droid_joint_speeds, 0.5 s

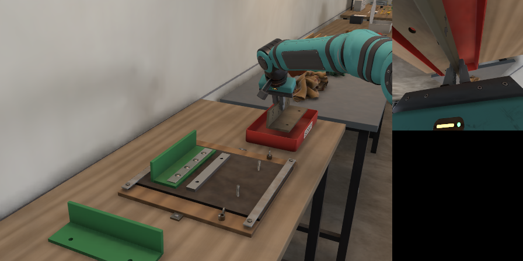R joints 37 13 90 -25 58 57, 649 -549 931, 5 -49 -87, 99 10 0, 9. Camera 149 714 1402, 51 -76 -39, -83 -56 1

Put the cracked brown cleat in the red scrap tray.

[0.00, 0.02, 0.10, -0.04, -0.11, 0.07, 1.00]
